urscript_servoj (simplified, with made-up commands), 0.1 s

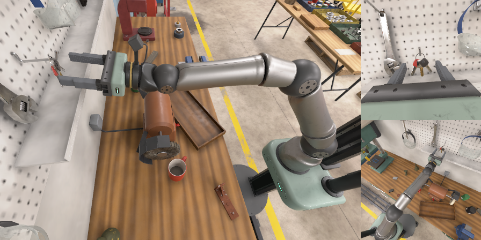R joints 23 38 22 62 -19 -18 6, 864 -131 535, 98 -4 17, -4 -100 0, 72. Torso joints 578. Camera 675 210 802, -13 -54 -83, -99 14 7
servoj([0.4052, 0.6581, 0.3809, 1.0849, -0.3266, -0.3076, 0.0964])
rq_move(89)
set_torso([0.578])

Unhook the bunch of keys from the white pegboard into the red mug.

servoj([0.3881, 0.7146, 0.3918, 0.9830, -0.3508, -0.2606, 0.0989])
